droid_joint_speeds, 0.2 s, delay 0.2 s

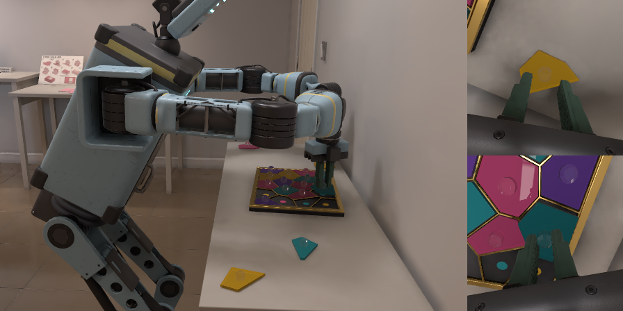R joints 116 17 -92 80 -91 87 -49, 559 -61 48, 0 1 -100, 93 38 0, 17. L joints 116 35 -91 77 -91 87 -123, 605 232 46, 0 0 -100, -26 97 0, 31. Torso joints 391. Base. Camera 334 -1221 472, -2 96 -29, 100 3 2

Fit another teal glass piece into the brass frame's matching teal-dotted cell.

[-0.04, -0.01, -0.02, -0.02, -0.03, -0.03, -0.01, 1.00, -0.06, -0.02, -0.02, -0.03, -0.03, -0.06, -0.01, 0.72, 0.000, 0.000, 0.000, 0.00]
